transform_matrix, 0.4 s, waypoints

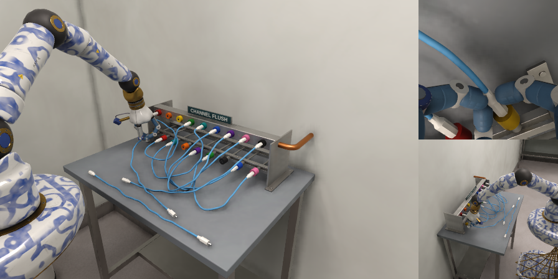R 620 210 44, 24 0 -97, 84 49 21, 6, tips 0 -9 131, 14 8 134, -9 -1 131. Base. Camera -45 -648 511, 71 58 -41, 63 -78 0
matrix: -0.479 0.845 0.239 0.620 0.870 0.493 0.001 0.210 -0.117 0.208 -0.971 0.044; gripper: 0.006; thumb: 0.000 -0.009 0.131; index: 0.014 0.008 0.134; middle: -0.009 -0.001 0.131
base: 0.000 0.000 0.000

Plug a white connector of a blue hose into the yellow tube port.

matrix: -0.480 0.843 0.243 0.617 0.869 0.494 0.002 0.210 -0.118 0.212 -0.970 0.044; gripper: 0.015; thumb: 0.000 -0.019 0.133; index: 0.016 0.009 0.131; middle: -0.016 0.007 0.132
